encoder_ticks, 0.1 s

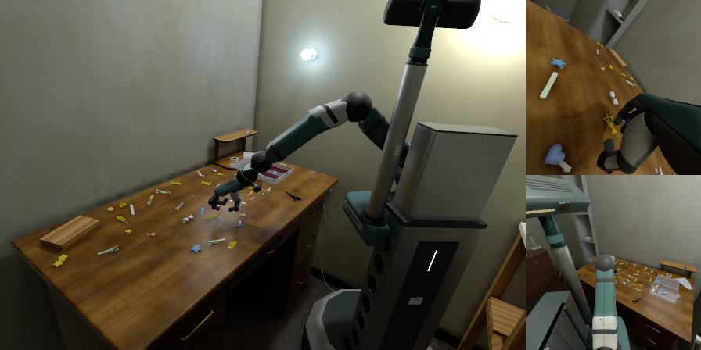R joints -86 42 91 8 -1, 87 663 782, 2 5 -100, 4 100 5, 18, tips 17 24 107, 17 69 107, 7 44 74. Torso joints 484. Base. Camera -823 637 1342, 91 -10 -41, -8 -99 8
1064,2522,3082,2135,2032,18,17,24,107,17,69,107,7,44,74,484,0,0,2048

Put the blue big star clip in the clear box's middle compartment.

1016,2565,3004,2170,2071,18,17,24,107,17,70,107,7,44,74,484,0,0,2048
